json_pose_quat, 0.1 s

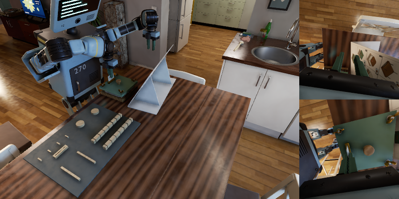R 290 32 107, 0 1 -100, 100 10 0, 2. L 395 347 212, 0 0 -100, 100 -2 0, 31. Base. Camera 1129 -713 780, -45 64 -63, 82 57 0
{"right": {"position": [0.290, 0.032, 0.107], "rotation": [0.003, -0.671, -0.741, -0.003], "gripper": 0.002}, "left": {"position": [0.395, 0.347, 0.212], "rotation": [0.001, -0.713, -0.701, 0.000], "gripper": 0.031}, "base": [0.000, 0.000, 0.000]}

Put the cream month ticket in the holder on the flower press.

{"right": {"position": [0.290, 0.032, 0.103], "rotation": [0.005, -0.671, -0.741, -0.004], "gripper": 0.005}}
